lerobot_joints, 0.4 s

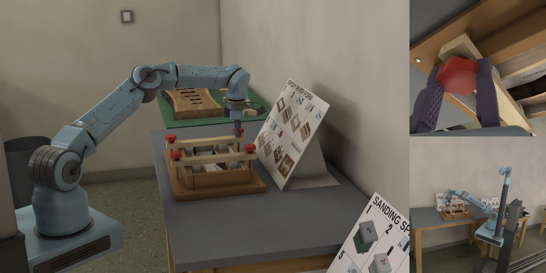R joints -16 64 -51 51 -105 -97 59, 740 -26 112, 0 0 -100, -79 -61 0, 33. Torso joints 500. Base. Camera -559 -1313 693, 63 71 -31, 74 -67 -5
{"j1.pos": -15.8, "j2.pos": 63.8, "j3.pos": -51.5, "j4.pos": 51.3, "j5.pos": -105.3, "j6.pos": -96.5, "j7.pos": 59.0, "grip.pos": 45, "t1.pos": 500.4, "forward.pos": 0.0, "left.pos": 0.0, "turn_left.pos": 0.0}

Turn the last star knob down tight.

{"j1.pos": -17.8, "j2.pos": 64.1, "j3.pos": -54.1, "j4.pos": 52.8, "j5.pos": -103.1, "j6.pos": -96.9, "j7.pos": 104.6, "grip.pos": 32, "t1.pos": 500.4, "forward.pos": 0.0, "left.pos": -0.1, "turn_left.pos": 0.0}
